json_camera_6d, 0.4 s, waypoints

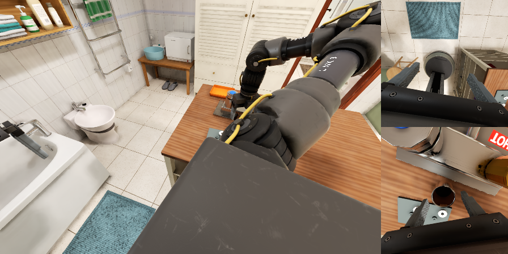R 247 -56 705, 0 70 72, 98 -13 12, 73. L -353 93 269, 0 70 72, 52 -61 60, 110. Base. Head -59 46. Camera 542, 0 -70 -72
{"right": {"position": [0.247, -0.056, 0.705], "rotation": [-0.177, -0.706, 0.686, 0.984, -0.128, 0.122], "gripper": 0.073}, "left": {"position": [-0.353, 0.093, 0.269], "rotation": [-0.857, -0.369, 0.360, 0.516, -0.614, 0.598], "gripper": 0.110}, "base": [0.000, 0.000, 0.000], "head": [-1.028, 0.800]}

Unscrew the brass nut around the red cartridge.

{"right": {"position": [0.300, -0.127, 0.670], "rotation": [-0.009, -0.718, 0.696, 1.000, -0.007, 0.005], "gripper": 0.073}, "left": {"position": [-0.354, 0.093, 0.269], "rotation": [-0.857, -0.369, 0.360, 0.516, -0.615, 0.597], "gripper": 0.110}, "base": [0.000, 0.000, 0.000], "head": [-1.028, 0.800]}
